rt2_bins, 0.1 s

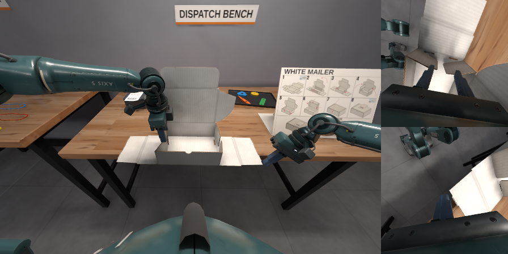R 407 -287 781, -2 47 -88, 31 84 45, 0. L 471 111 865, 10 -1 -100, 99 6 10, 50. Base. Head 1 40. Camera 112 1 1200, 77 2 -64, 2 -100 0

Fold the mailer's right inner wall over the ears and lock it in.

0 128 132 137 134 124 133 255 128 128 128 128 128 128 135 128 128 128 128 128
